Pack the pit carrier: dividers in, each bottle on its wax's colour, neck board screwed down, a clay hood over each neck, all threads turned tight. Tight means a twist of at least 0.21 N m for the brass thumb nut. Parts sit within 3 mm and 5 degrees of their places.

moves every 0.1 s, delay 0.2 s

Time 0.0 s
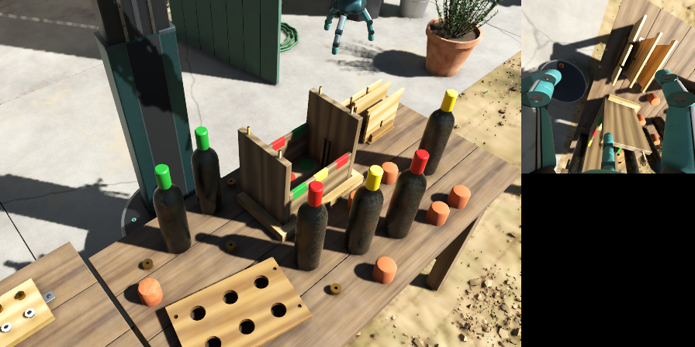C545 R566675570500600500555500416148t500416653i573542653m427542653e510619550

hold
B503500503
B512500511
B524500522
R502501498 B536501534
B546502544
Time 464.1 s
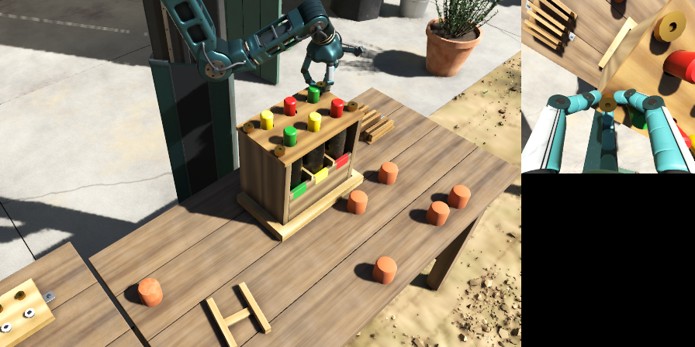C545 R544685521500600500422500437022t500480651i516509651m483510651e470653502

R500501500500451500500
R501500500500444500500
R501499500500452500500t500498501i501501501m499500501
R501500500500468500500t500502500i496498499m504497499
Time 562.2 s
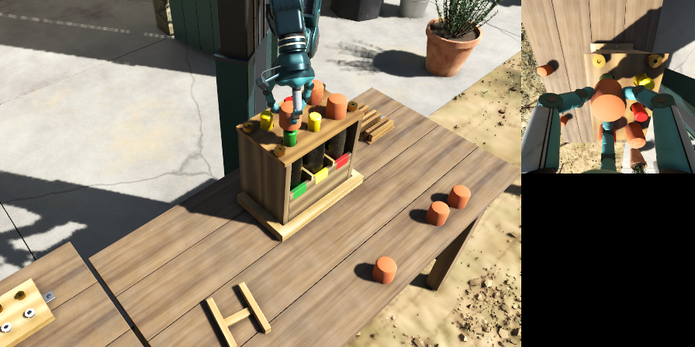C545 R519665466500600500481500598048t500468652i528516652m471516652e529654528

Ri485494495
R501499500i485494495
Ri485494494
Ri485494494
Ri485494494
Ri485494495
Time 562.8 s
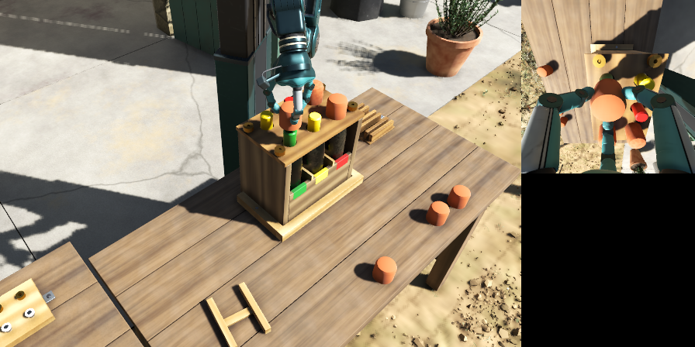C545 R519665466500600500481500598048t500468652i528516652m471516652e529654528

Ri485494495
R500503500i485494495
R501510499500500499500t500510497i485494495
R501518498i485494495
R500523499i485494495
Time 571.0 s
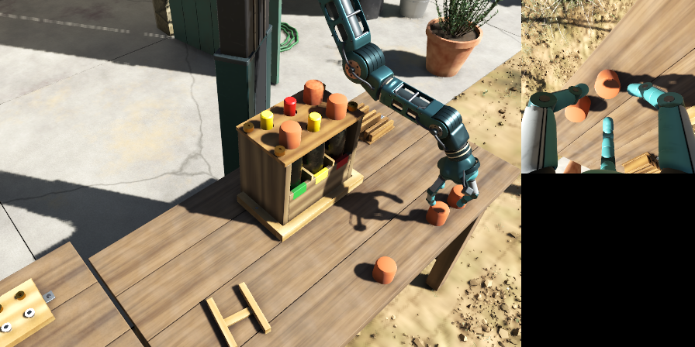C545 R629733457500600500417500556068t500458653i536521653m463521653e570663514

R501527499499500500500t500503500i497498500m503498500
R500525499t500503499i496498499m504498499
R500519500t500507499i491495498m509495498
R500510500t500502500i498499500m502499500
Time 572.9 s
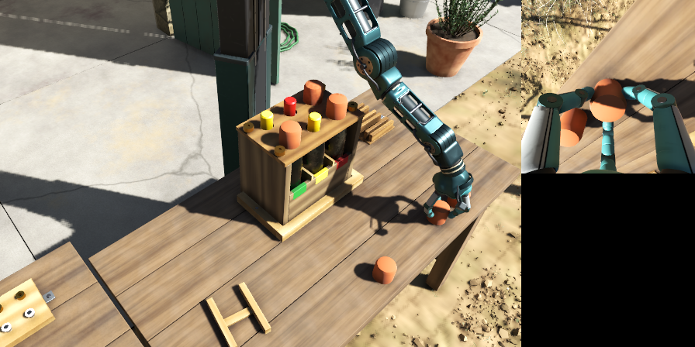C545 R629745457500600500417500556048t500468652i528516652m471517652e574658510

R499472500
R500481500
R500490500
hold
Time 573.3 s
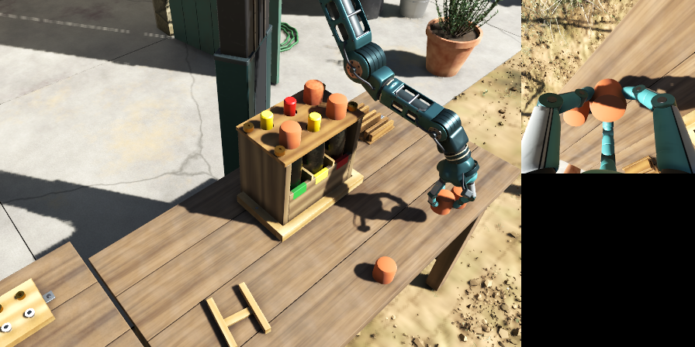C545 R629734457500600499417500556048t500468652i528516652m471517652e570663514

hold
hold
R502490501502498500500
R505480503503495501500
R509469506505491501500
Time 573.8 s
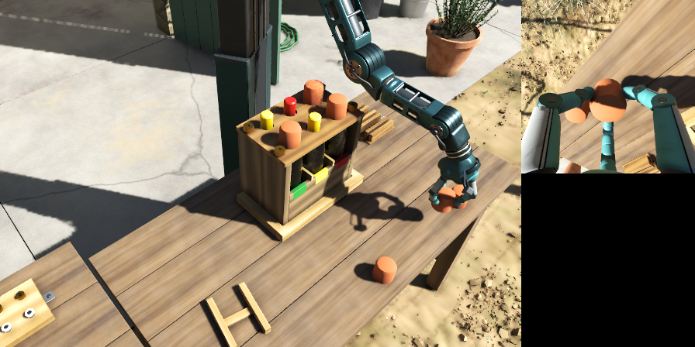C545 R629733457500600500417500556048t500468652i528516652m471517652e570663514

R512463509507487502500
R514458509507484502500
R514457510506482501500
R514457509504482500500
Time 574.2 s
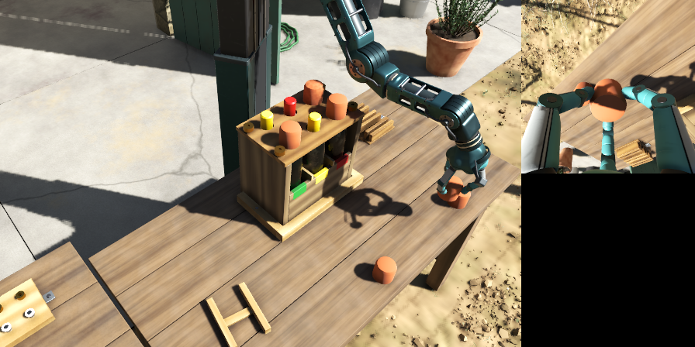C545 R633719460497600508410494542048t500468652i528516652m471517652e574658510

R513456508503482500500i487491495
R512455507502481499500i487491495
R512455507501481499500i487491495
R511455506500482498500i487491495
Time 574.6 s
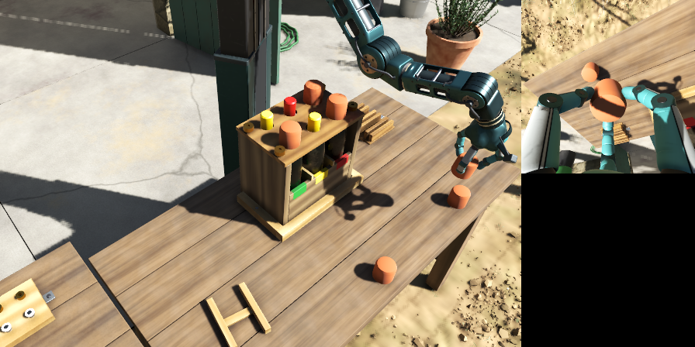C545 R639701464494599512402492517048t500468652i528516652m471517652e580652506

R511454505498482498500i487491495
R510454505496482497500i487491495
R510454505495483497500i487490495
R510455504495484497500i487490495m513493496
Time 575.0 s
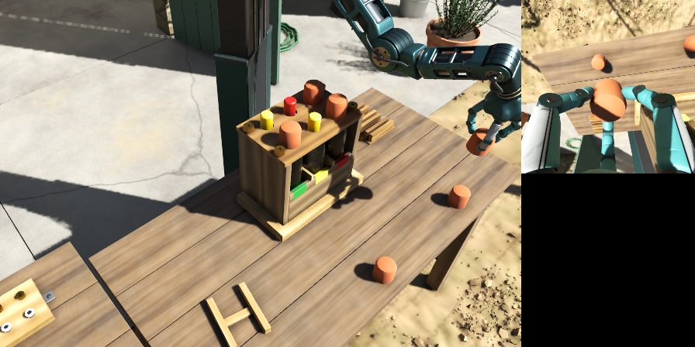C545 R644682466494600508401495489048t500468652i528516652m471517652e585644503

R509458504495486497500i487490495
R506468503495489498500i487490495
R504478502496493498500i487490495
R502489501i487490495
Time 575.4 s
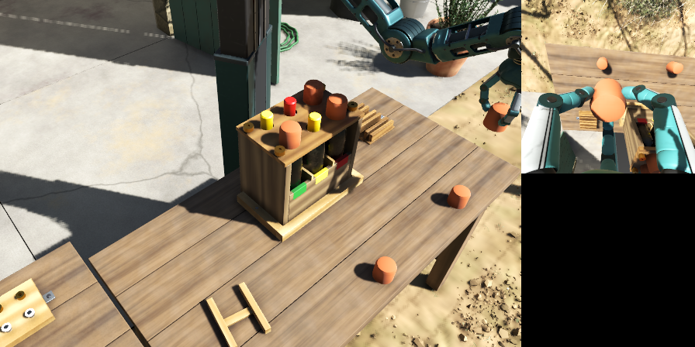C545 R648664467498600499405498468048t500468652i528516652m471517652e590637501

R501497500500499500500i487490495
R500500500i487490495
Ri487490495
Ri487490495
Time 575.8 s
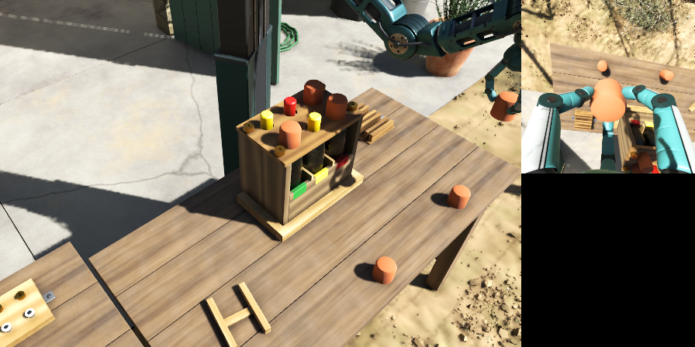C545 R649660468500600496407498463048t500468652i528516652m471517652e591636501

Ri487490495 B495500498
Ri487490495 B486500494
Ri487490495 B474500489
Ri487490495 B464501484
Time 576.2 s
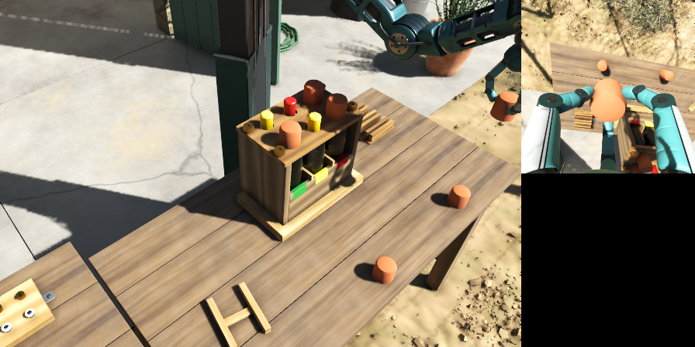C545 R648660468499600497407498464048t500468652i528516652m471517652e588636502

Ri487490495 B455501480
Ri487490495 B448501478
R498498500i488489495 B441501477
Ri488489495 B436502473
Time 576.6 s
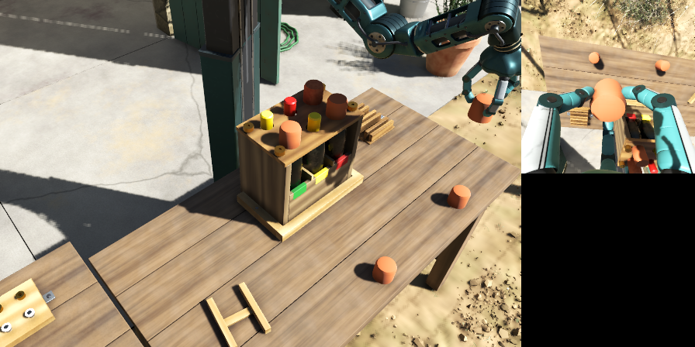C545 R627660467499600497405498468048t500468652i528516652m471517652e568636504

Ri488489495 B432502471
Ri487489495m513493496 B431502471
Ri487489495m513493496 B431502472
Ri487489495m513493496 B432502472
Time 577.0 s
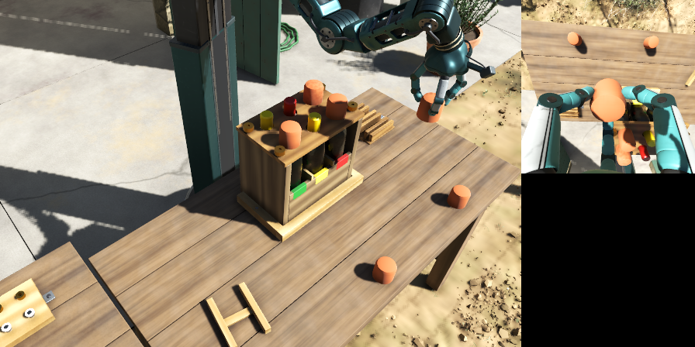C545 R594660468499600497403498476048t500468652i528516652m471517652e537636510

Ri488489495m513493496 B435501474
Ri488489495m513493496 B440501476
Ri487489495m513493496 B447501477
Ri487489495 B455501480
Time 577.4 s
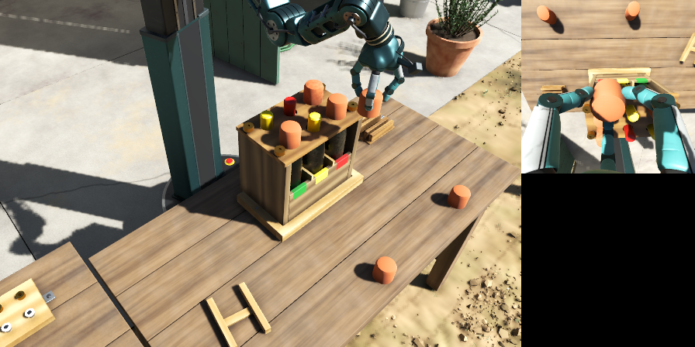C545 R560660473499600497401498484048t500468652i528516652m471517652e508636519

Ri487489495 B464501485
R503502500i487489494 B473500489
Ri487489494 B483500494
Ri487489494m512493496
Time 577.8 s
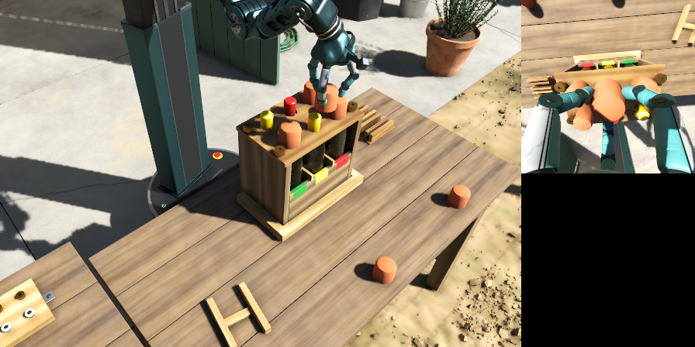C545 R538659477499600497401499490048t500468652i528516652m471517652e490636525

Ri488489495
Ri488489495
Ri488489495
Ri488489494
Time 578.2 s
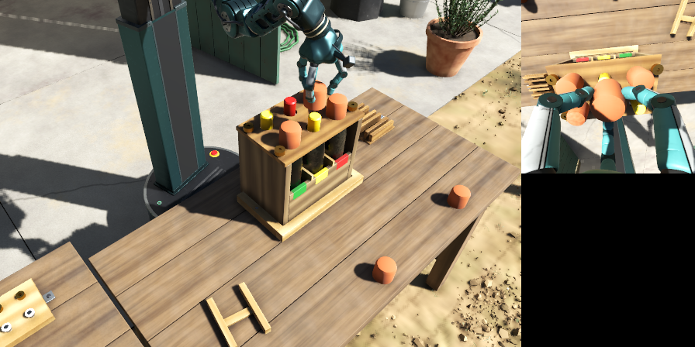C545 R535660478499600497401498490048t500468652i528516652m471517652e489636526

Ri488489494
Ri488489494
Ri488489495
R501500499i488489495
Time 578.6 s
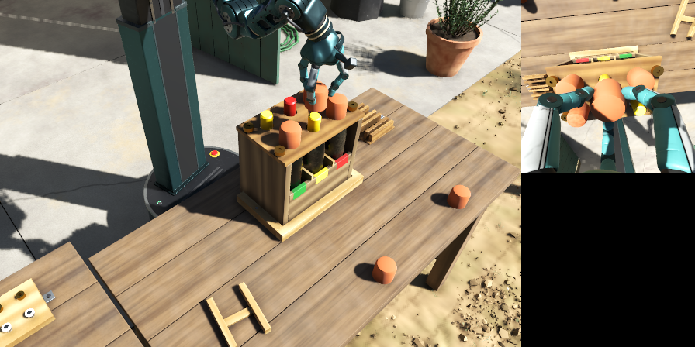C545 R535660478499600497401498490048t500468652i528516652m471517652e489636526

Ri488489495
Ri488489495
R499501502500499500500i488489495
R500503503501497500500i488489495
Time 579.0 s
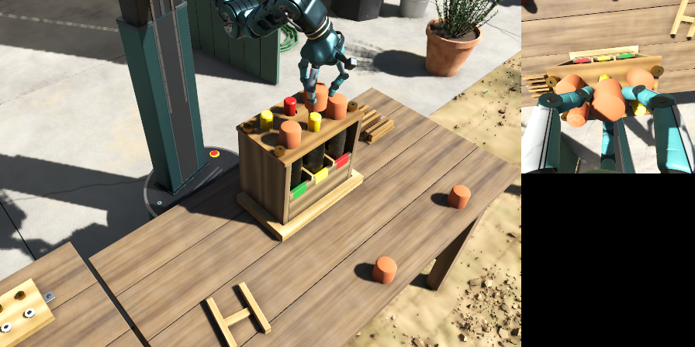C545 R535660478498600497401498490048t500468652i528516652m471517652e489636526

R501504503502495499500i488488495
R501503502502494499500i488488495
R500506502502495499500i488488495
R500510502501497499500i488488495
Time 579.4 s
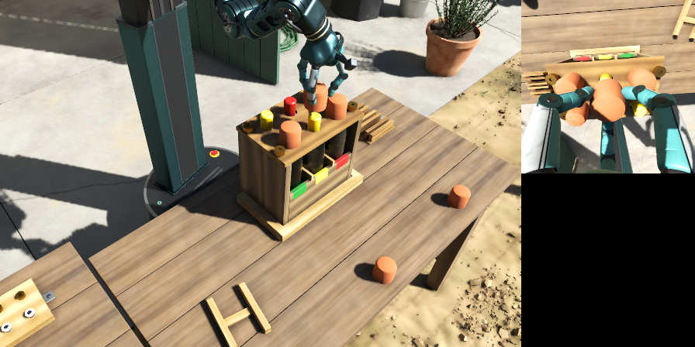C545 R536661479499600498401499485048t500468652i528516652m471517652e488636526

R500509502501498499500i488488495m512494496
R500504501i488488494
R500501500500500500500t500512496i487488494
Ri487488494
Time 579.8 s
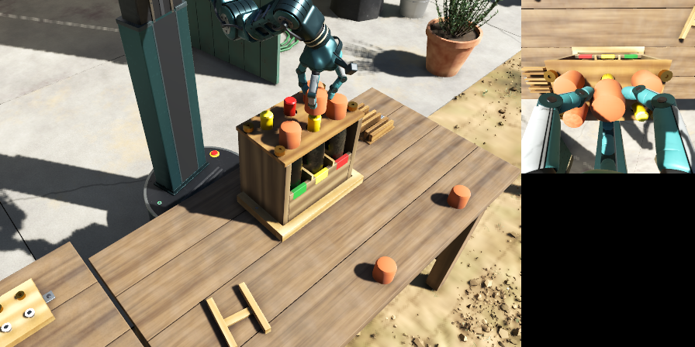C545 R536665480501600500402501480048t500468652i528516652m471517652e488638526

Ri488488495
R500503500i488488495
R500511500i488488495
R500519500501500501500i487488494
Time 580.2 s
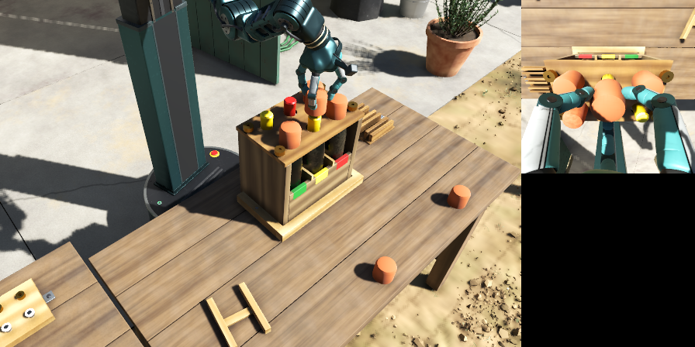C545 R536665479501600500402501481048t500468652i528516652m471517652e488638526

R500524500i487488494
R500523500500500500500i487488494
R500521500i488488495
R500515500i488488495
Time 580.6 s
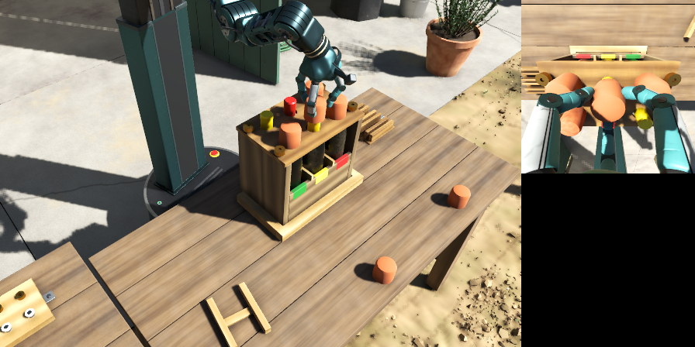C545 R536673479500600501402500481048t500468652i528516652m471517652e487641528

R500511501i487488495
R500505500i487488494
R500502500i487488494m511494496
Ri487488494
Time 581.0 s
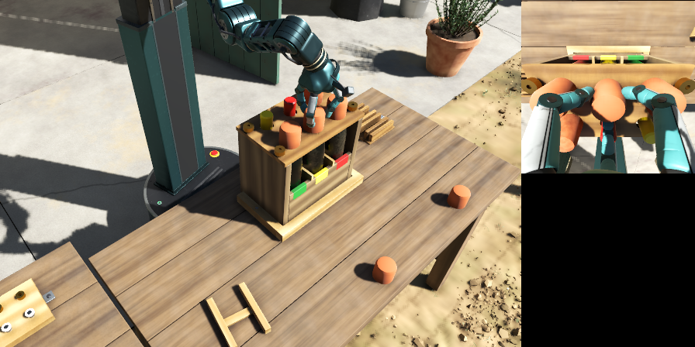C545 R536680479500600501402500481048t500468652i528516652m471517652e486643529

Ri488488495
Rt501511496i488489495m511494497
Rt500505499i494494498m505497499
Rt500499500i500500501m500500501
Ri501500500m499500500
Rt500499500i501501500m499501500
Rt500498499i502501499m498501499
Rt500497500i503502500m497502500
Rt500497500
Rt500497500m499501500
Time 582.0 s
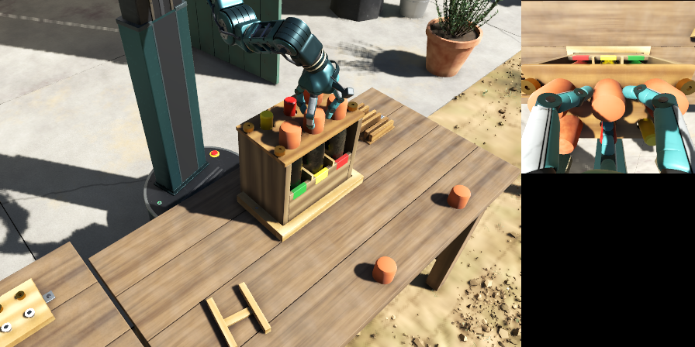C545 R536680479500600501402500481054t500465652i530517652m469518652e486643529

hold
Rt500499500i501501500
R500494500
R500486500t500499500m499500500
R500477500t500496500i504502500m496502500
